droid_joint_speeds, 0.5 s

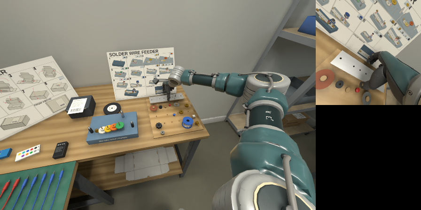R joints 90 67 -103 87 61 -50 53, 616 -409 53, 0 0 -100, 94 -33 0, 70, tips 15 4 125, 24 89 125, 6 90 125, -10 40 66, -21 39 60. Torso joints 608. Base. Head -31 44. Camera 123 -47 553, 61 -37 -70, -52 -86 0

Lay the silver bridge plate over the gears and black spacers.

[-0.09, -0.02, -0.01, -0.04, -0.06, 0.09, 0.06, 0.27, 0.000, 0.000, 0.000, 0.000, 0.000, 0.000, 0.000, 0.000, 0.000, 0.000, 0.000, 0.000, 0.000, 0.000, 0.000, 0.000, 0.000, 0.000, 0.000, 0.00, 0.00]
